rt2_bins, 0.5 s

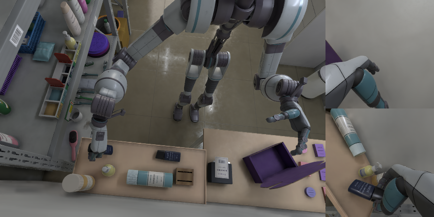R 620 -630 122, 13 -47 -87, 98 17 5, 39, tips 22 27 153, 30 86 154, 6 86 154. L 571 136 379, 61 -78 15, -79 -61 4, 119, tips 21 13 152, 30 -130 154, 6 -130 154. Base. Camera 760 -348 1045, -37 4 -93, -5 100 6

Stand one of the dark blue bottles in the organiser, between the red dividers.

0 126 127 134 91 124 132 203 128 128 128 128 128 128 128 128 128 128 128 128 128 128 128 0 128 128 128 128 128 128 128 128 128 128 128 128
